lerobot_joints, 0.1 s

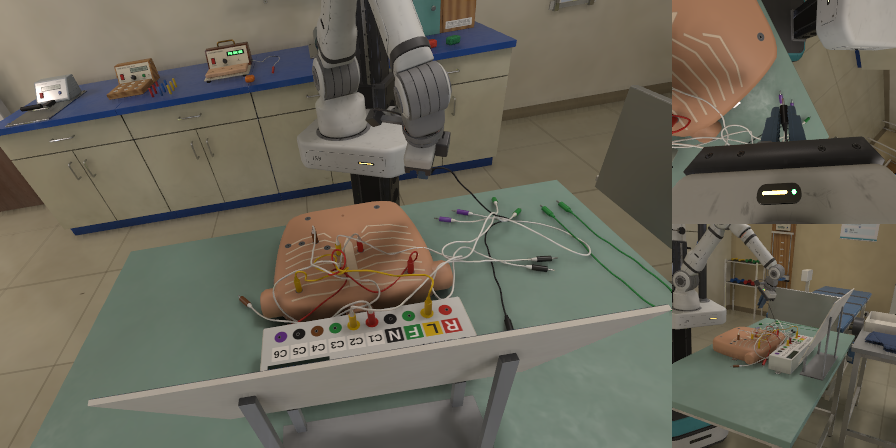R joints -41 29 106 14 71 -60, 345 320 972, -46 -10 -89, -89 -4 46, 11. Torso joints 499. Base. Camera 992 486 1374, -67 -41 -62, -42 90 -14
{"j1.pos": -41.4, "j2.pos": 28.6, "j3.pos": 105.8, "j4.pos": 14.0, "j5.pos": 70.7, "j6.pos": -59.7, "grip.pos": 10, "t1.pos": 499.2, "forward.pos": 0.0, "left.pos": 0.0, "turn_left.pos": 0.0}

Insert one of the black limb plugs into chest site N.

{"j1.pos": -35.7, "j2.pos": 24.2, "j3.pos": 112.0, "j4.pos": 20.7, "j5.pos": 67.7, "j6.pos": -77.6, "grip.pos": 0, "t1.pos": 499.2, "forward.pos": 0.0, "left.pos": 0.0, "turn_left.pos": 0.0}
